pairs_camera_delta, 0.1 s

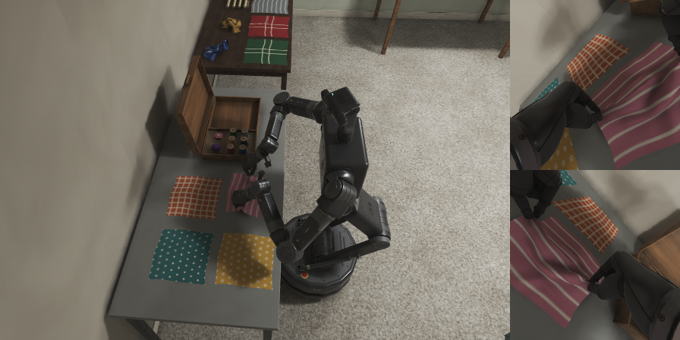R -28 20 1874, 2 62 78, -99 9 -5, 0, tips 15 38 125, 16 52 126, 6 45 63, -10 43 56, -22 42 51. L -69 170 1757, 2 62 78, 97 17 -17, 0, tips 15 -40 125, 16 -54 126, 6 -45 63, -10 -43 56, -22 -42 51. Base. Camera 2336, -2 -62 -78

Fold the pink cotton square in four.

R: position x=-1 y=-2 z=-2 thumb thumb_x=+3 thumb_y=+25 thumb_z=-10 index index_x=+5 index_y=-24 index_z=-10 middle middle_x=+0 middle_y=-1 middle_z=+1 ring ring_x=+0 ring_y=+0 ring_z=+0 little little_x=+0 little_y=+0 little_z=+0 | L: position x=-1 y=-1 z=-3 thumb thumb_x=+2 thumb_y=-23 thumb_z=-9 index index_x=+5 index_y=+24 index_z=-11 middle middle_x=+0 middle_y=+0 middle_z=+0 ring ring_x=+0 ring_y=+0 ring_z=+0 little little_x=+1 little_y=+1 little_z=+1 | base forward=+0 left=+0 turn_left=+0.0
